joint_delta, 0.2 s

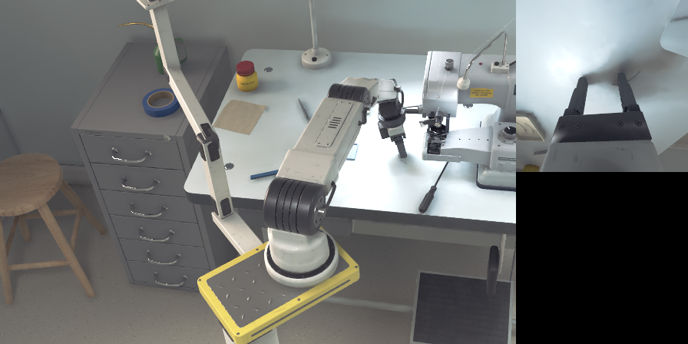R joints -38 88 39 -15 49 77, 624 356 14, 18 -10 -98, -49 -87 0, 45. Camera -312 -819 1328, 30 68 -67, 85 -50 -12

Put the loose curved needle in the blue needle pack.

R490487530498487514501
